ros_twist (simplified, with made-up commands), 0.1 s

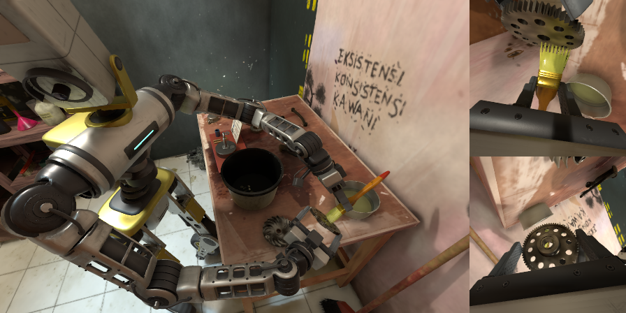R 565 73 879, 36 90 -23, -87 42 28, 100. L 619 139 914, 63 -29 -72, -22 82 -53, 40. Base. Camera 479 -292 1474, -30 66 -69, 94 33 -9

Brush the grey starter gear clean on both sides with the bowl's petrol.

right_twist: {linear: {x: 0.000, y: 0.000, z: 0.000}, angular: {x: 0.00, y: 0.00, z: 0.00}}
right_gripper: {position: 0.090}
left_twist: {linear: {x: 0.039, y: -0.154, z: 0.099}, angular: {x: 0.00, y: 0.00, z: 0.00}}
left_gripper: {position: 0.030}
cmd_vel: {linear: {x: 0.000, y: 0.000}, angular: {z: 0.00}}
